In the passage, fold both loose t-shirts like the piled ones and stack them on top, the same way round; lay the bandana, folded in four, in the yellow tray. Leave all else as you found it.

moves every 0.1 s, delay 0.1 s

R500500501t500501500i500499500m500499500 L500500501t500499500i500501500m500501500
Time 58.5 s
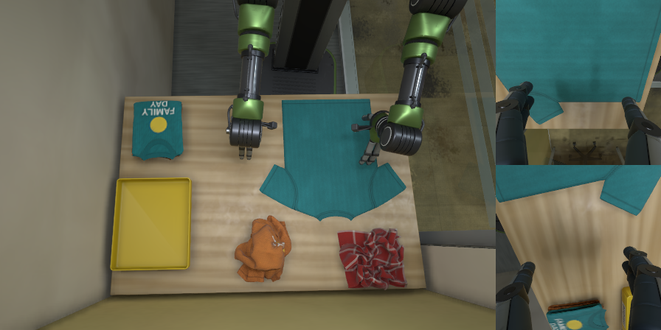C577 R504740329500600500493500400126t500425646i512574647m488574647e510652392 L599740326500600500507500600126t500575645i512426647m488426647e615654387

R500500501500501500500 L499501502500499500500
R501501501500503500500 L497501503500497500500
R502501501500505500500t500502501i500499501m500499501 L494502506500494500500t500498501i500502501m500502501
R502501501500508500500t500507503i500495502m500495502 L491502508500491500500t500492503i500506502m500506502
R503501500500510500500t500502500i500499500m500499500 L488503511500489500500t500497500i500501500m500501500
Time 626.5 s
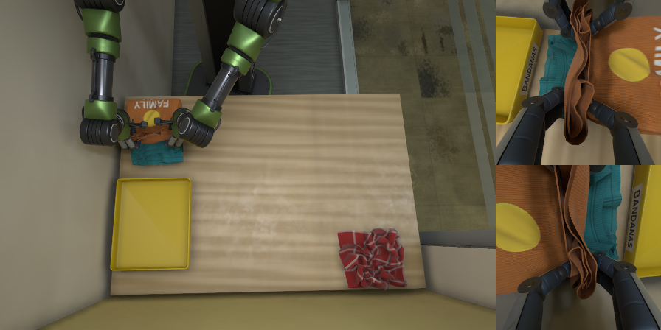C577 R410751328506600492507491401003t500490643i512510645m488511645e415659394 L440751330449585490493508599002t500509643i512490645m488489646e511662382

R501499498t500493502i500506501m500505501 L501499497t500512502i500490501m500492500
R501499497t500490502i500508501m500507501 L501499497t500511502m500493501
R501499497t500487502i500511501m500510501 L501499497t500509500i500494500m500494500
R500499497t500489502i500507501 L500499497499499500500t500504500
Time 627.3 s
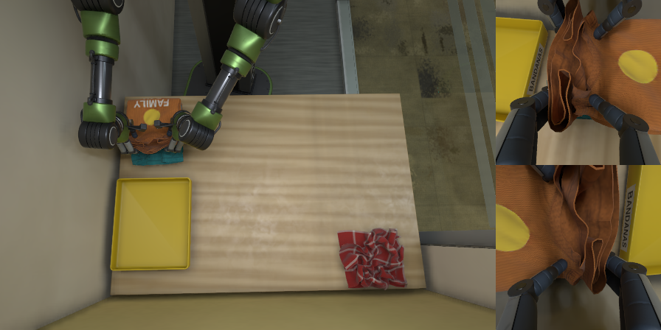C577 R410750326506599492507491401031t500475646i512523646m488523647e415658392 L440750328449585489493509599031t500525646i512477647m488477646e511662381

R501498497498500500500t500495500i500505500m500505500 L501498498t500505500i500494500m500495500
R501498496497500500500i500504500 L500498497498500500500i500496500
R500498496t500495500i500506500m500506500 L500498495498500500500t500506500i500494500m500494500
R500498495498500500500m500504500 L500497494497500500500
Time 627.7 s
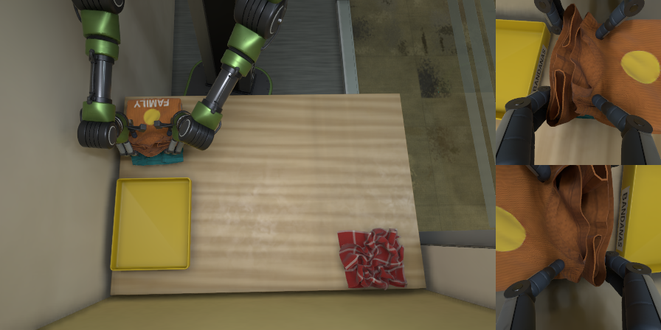C577 R410749324506599489507489401041t500470646i512528647m488528647e415658392 L440749326449585487493511599041t500530646i512471647m488472646e512662381

R500498494498500500500t500495500i500506500m500506500 L500497493t500506500i500494500m500494500
R501497492497500500500t500496500 L501497493498500500500
R501497491497500500500t500496500i500504500m500504500 L501497492497500500500t500504500i500496500m500496500
R501497490497500500500 L501497491497500499500t500502500
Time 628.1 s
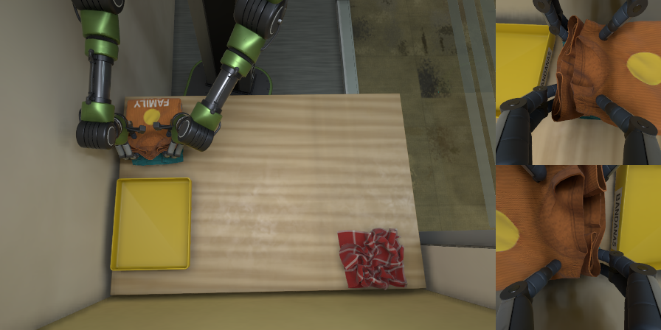C577 R410748322506599487507486401052t500465646i512534647m488534647e415658392 L440748324449585485493514599053t500536646i512466647m488466646e511662381

R500497490496500500500t500498500i500502500m500502500 L500498489496500499500
R500498489496500499500 L500498488496500500500t500501500
R500499488495500499500 L500499488495500500500
R501499487495500500500 L501499488495500500500
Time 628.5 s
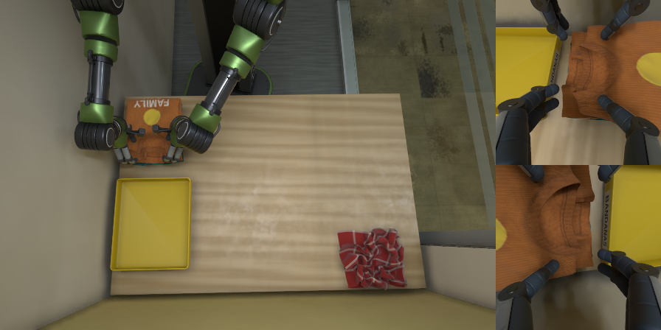C577 R410747318506598482507482402057t500463646i512536647m488536647e415658391 L440747320450584481493518598057t500537646i512464647m488464646e511662380

R501499489496500500500 L501499488495500500500
R501498490496500500500 L501499490496500500500
R500499492496500500500 L500499491497500500500
R500499494 L500499493497500499500
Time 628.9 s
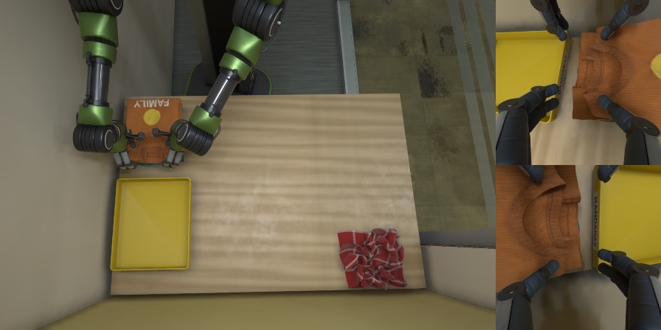C577 R410746313506597477507477403057t500462646i512537647m488537647e415657389 L440746315450583476493523597057t500538646i512464647m488464646e511661379

R500500496
L500500499499500500500
hold
hold
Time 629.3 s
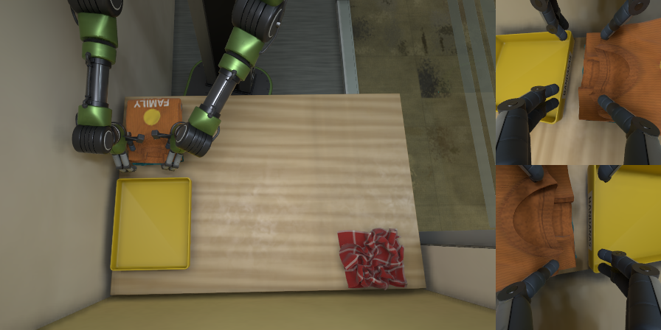C577 R410746311506597475507475404057t500462646i512537647m488537647e415657389 L440746313450583474493526596057t500538646i512464647m488464646e510661378

hold
R502492501497502500500 L501493501497500499500
R504484501495503500500t500501500i500499500m500499500 L503484500494500498500t500499500i500501500m500501500
R506475501492505500500 L505474499491500497500
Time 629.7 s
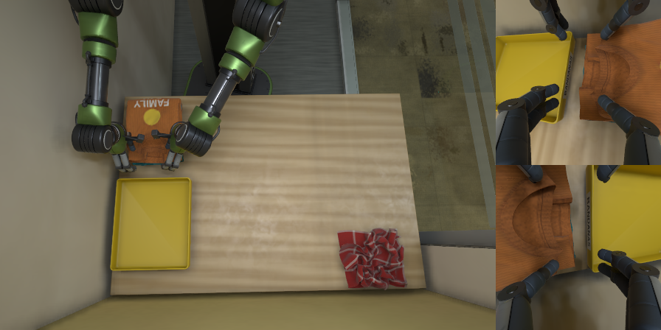C577 R411743311506596472505472404057t500462646i512537647m488537647e415658392 L441743313451582472494529596057t500538646i512464647m488464646e511662380

R508470501492507500500 L508469498489501496500
R510468499493511499500t500504499i500497499m500497499 L511468495488502495500t500496500i500503500m500503500
R512469497494514497500t500501500i500499500m500499500 L513469492487504493500t500499500i500501500m500501500
R513473494495516495500t500504499i500497500m500497500 L515473489487506491500t500496500i500503500m500503500
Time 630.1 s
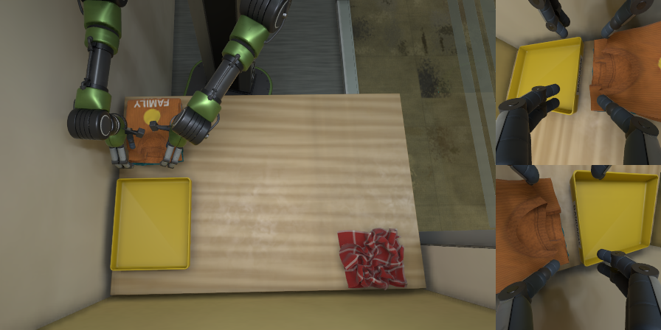C577 R414733310503593464496464407053t500465645i512535646m488535646e416661398 L444733311455581463497540591053t500536646i512465647m488465646e515663386

R513476492495517494500t500501500i500500501m500500501 L516475487486508490500t500499500i500501500m500501500
R513478490496518493500t500500501i500499500m500499500 L517478485486509489500
R513480490497519493500t500501500m500499500 L517479484487510488500
R513481489497520492500t500499500i500499500m500499500 L518481482488510488500
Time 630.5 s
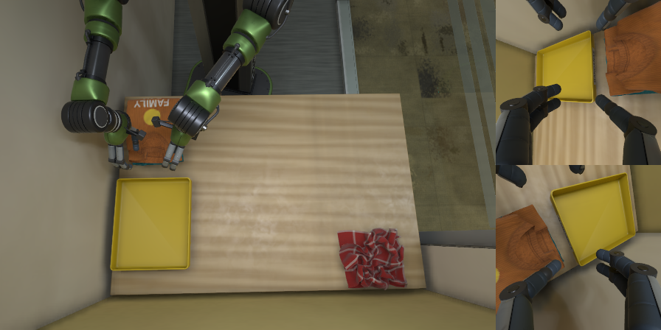C577 R418724307502591458473460412051t500466646i512534647m488534647e417662401 L450724306460579453512555583051t500534646i512466647m488466646e517664389

R512483487497520491500t500501500 L518483481488511487500i500501500m500501500
R511483486497521491500 L518484480489511487500
R511483486498521490500 L517483480490511486500t500499500
R510482486498520490500i500499500m500499500 L517483480491511486500i500501500m500501500
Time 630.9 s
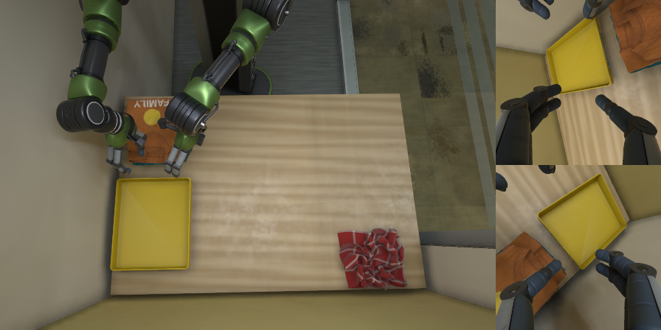C577 R422718302500589455447462424050t500466646i512533647m488533647e417661400 L456718299466578448532562572050t500534646i512467647m488467647e516664389

R509482486498520490500t500501500 L516482481492511487500
R508481486499520491500i500498500m500499500 L514481482494511487500t500496499i500503499m500503499
R508480487500519491500i500499500 L513479482495511487500t500499500i500501500m500501500
R508479487500518492500t500504499i500497499m500497499 L511479482495511488500t500496499i500503500m500503500
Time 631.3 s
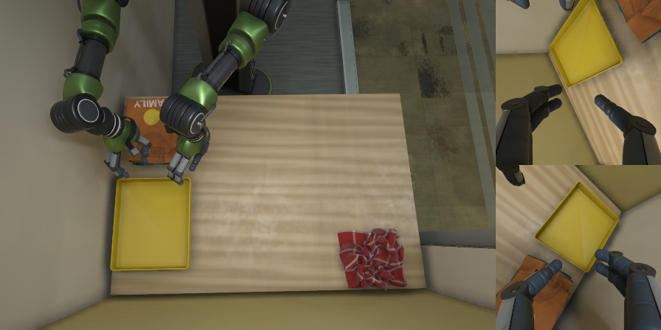C577 R426710296498589455424470443048t500467646i512532647m488533647e417661398 L462710291472579445554560559046t500532645i512469646m488469646e514663384

R507478486501518492500t500501500i500499500m500499500 L511479482496511488500t500499500i500500501m500500501
R506478486501519492500t500504500i500497500m500497500 L510478482496510488500t500500501i500501500m500501500
R506478486502519492500t500500501i500501500m500501500 L510478482497510488500t500500501
R506478486503519492500i500499500m500499500 L509478482497510488500m500501500
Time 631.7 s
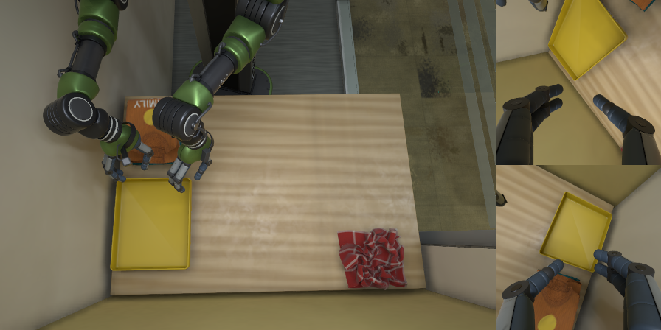C577 R428703292497590456411477459043t500470645i512530646m488531646e417660395 L466703285475580445568555549044t500531646i512469647m488469647e512662381

R506477485503518492500t500499500m500499500 L509478482498511488500t500499500
R505478485504518492500 L509478482498511488500i500501500m500501500
R505478484504519493500t500501499i500501500m500500501 L509478482498511489500t500499499
R505477484505519493500t500501500i500499500m500499500 L508477481498511489500m500501500
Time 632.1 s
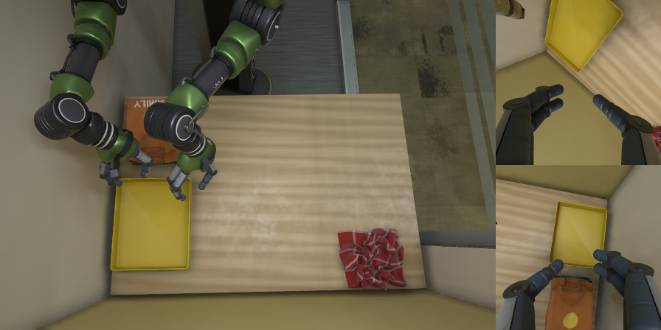C577 R430694286496592461403488480043t500469646i512530646m488530646e417658390 L469695278480582446581545537043t500530646i512470647m488470647e509660375

R505476484504519494500i500500501 L508477481499511489500t500499500
R505476484504519494500t500504499i500497500m500497499 L508476481499511489500t500496499i500503499m500503499
R504476484504520494500t500501500m500498500 L508476481499510489500t500499500i500502500m500502500
R503475483505520494500t500503500m500498500 L507475481499510490500t500497500i500503500m500503500
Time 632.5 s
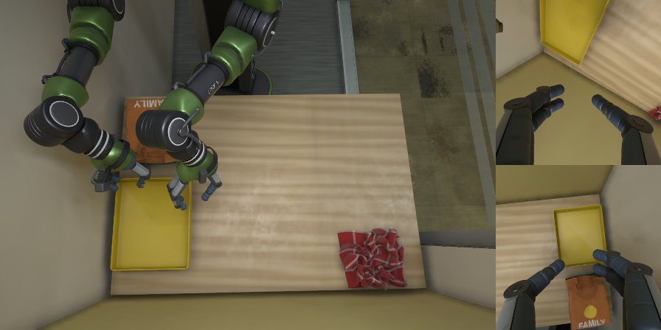C577 R432685279495595469400497507039t500472645i512528647m488528646e418653382 L473685270484584448592532523038t500528645i512472646m488472646e506656367

R503475483505520494500t500500501 L507474481500511490500t500500501i500501501m500501501
R502474483504519495500t500503500i500498500m500498500 L506473481500511491500t500497500i500502500m500502500
R502473483503519495500t500501500i500500501m500500501 L507473481500511491500t500499500i500501500m500501500
R502472484503520495500t500500499i500499500m500499500 L506472481501510491500t500501500
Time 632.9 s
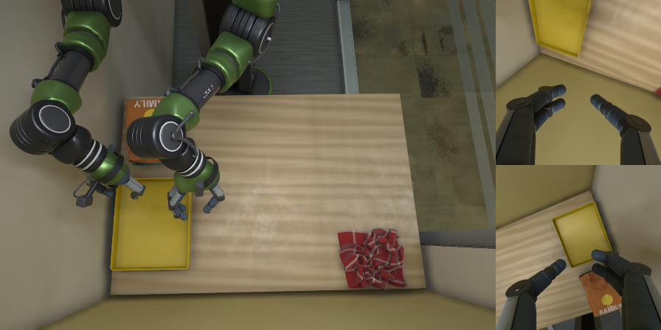C577 R432677274495597475404502528036t500474646i512527646m488527646e418650376 L475677263487586450597522512035t500526645i512474647m488474647e504654362

R502471483503520495500t500501500 L506471480502510492500t500501500i500501500
R501469483503520496500t500499500i500498500m500498500 L506470480503510492500
R501469482503520496500i500499500m500499500 L506469480504511492500
R501468482503520496500t500503499i500497499m500497499 L506468480505511493500t500496499i500503499m500503499
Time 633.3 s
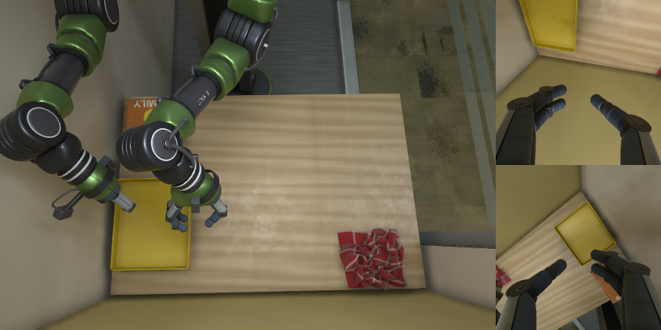C577 R433666267495598481415506552035t500474645i512526647m488526647e419645369 L477666256489588454599512500035t500527645i512474647m488474647e501648355

R501467482503520496500t500502500i500498500m500498500 L506467479506510493500t500498500i500502500m500502500
R501466482503520496500t500503499i500497499m500497499 L505465479506510494500t500496499i500503499m500503499
R501466482503520496500t500500501i500499500m500499500 L504465479507510494500t500500501i500501501m500501501
R501468484502519497500t500503500i500498500m500498500 L504467481507510495500t500498500i500502500m500502500
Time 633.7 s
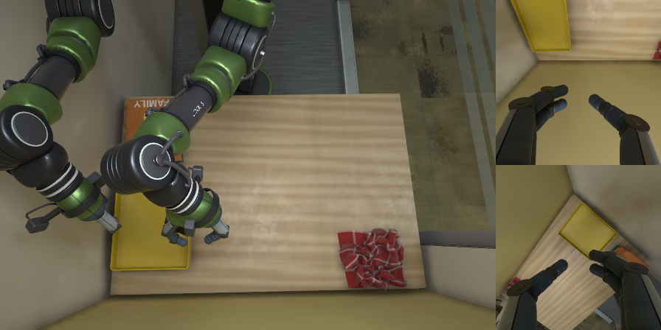C577 R433654260496599486431507572030t500476645i512524646m488523646e420637361 L479654248491592463599504487030t500524645i512477646m488476646e499640344

R500471486502516497500t500499501i500501501m500501501 L504471483506509496500t500501501i500499501m500499501
R500477489502513498500t500499500i500500501m500500501 L503477488505507497500m500500501
R500482492501509499500t500499500 L502483492503504498500i500499500m500499500
L501491496m500501500
